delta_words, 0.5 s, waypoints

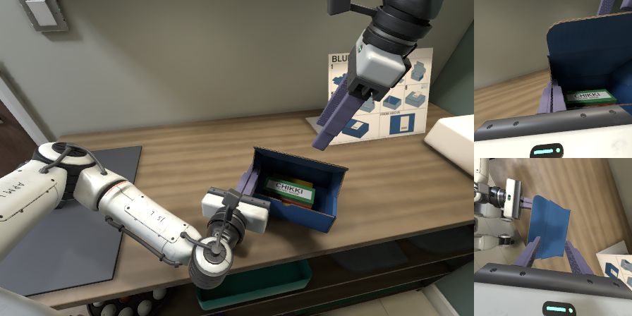R 169 239 345, -20 97 14, 36 -6 93, 65. L 45 381 379, 34 14 93, 94 -3 -33, 2. Base. Head 20 42. Camera 473, 0 67 74, 100 0 0

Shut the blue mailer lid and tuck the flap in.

R left 11 down 52 near 29 tipaway 0 L down 1 away 1 tipaway 0 close 2 B500500500 E498499
